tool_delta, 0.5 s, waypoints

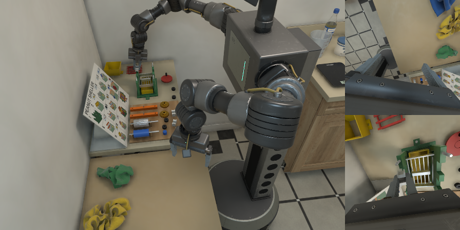R -271 918 1361, -20 98 -2, 97 20 10, 18. L 21 745 545, -1 100 0, -92 0 40, 110. Base. Camera 1059, -4 70 71, 100 6 0

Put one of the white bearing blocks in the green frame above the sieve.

R500502506501499500482 L500500500
